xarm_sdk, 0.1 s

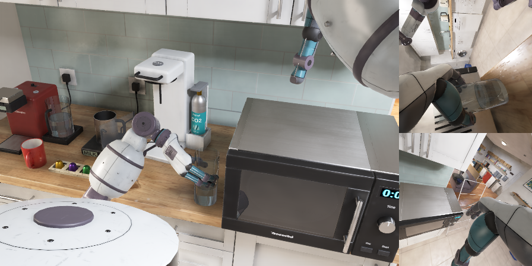R 598 61 623, 0 0 -100, 100 0 0, 119, tips 21 -14 152, 30 130 154, 6 130 155. L 638 489 117, 82 -22 -53, 26 97 0, 73, tips 22 -10 153, 30 -106 155, 6 -100 155. Camera 119 -321 822, 45 74 -50, 86 -50 2
right.set_servo_cartesian([598.3, 60.9, 623.1, -180.0, -0.1, 89.9])
right.set_gripper_position(850)
right.move_thumb(21.3, -13.5, 151.9)
right.move_index(30.0, 129.5, 153.6)
right.move_middle(5.7, 130.2, 154.5)
left.set_servo_cartesian([637.7, 488.9, 116.6, -179.8, 57.8, 165.2])
left.set_gripper_position(518)
left.move_thumb(21.5, -10.0, 153.3)
left.move_index(29.8, -105.7, 154.7)
left.move_middle(6.1, -100.3, 154.8)

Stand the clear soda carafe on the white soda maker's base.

right.set_servo_cartesian([598.3, 61.1, 623.1, -180.0, -0.1, 89.9])
left.set_servo_cartesian([637.8, 489.2, 116.6, -179.9, 57.8, 165.2])
left.set_gripper_position(388)
left.move_thumb(22.5, -37.0, 150.3)
left.move_index(29.8, -88.7, 153.7)
left.move_middle(6.1, -93.2, 152.8)
